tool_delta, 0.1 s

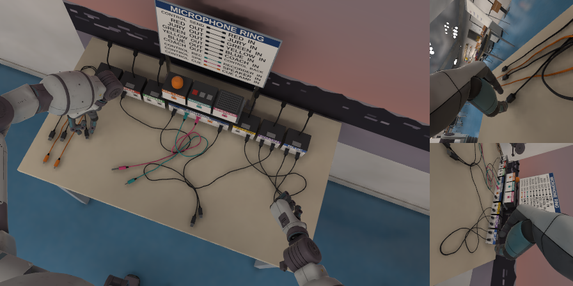R 358 1262 233, 53 71 46, -66 0 76, 11, tips 22 36 153, 23 80 155, 9 54 93. L -430 1435 554, -2 88 -48, 97 13 18, 11, tips 21 -36 153, 23 -80 155, 9 -55 93. Base. Camera 1477, 7 94 34, 100 -7 0

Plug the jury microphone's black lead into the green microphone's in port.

R500500500500500500501t500500500i500500500m500500500 L505501500501496498499t500500500i500500500m500500500 B500500500
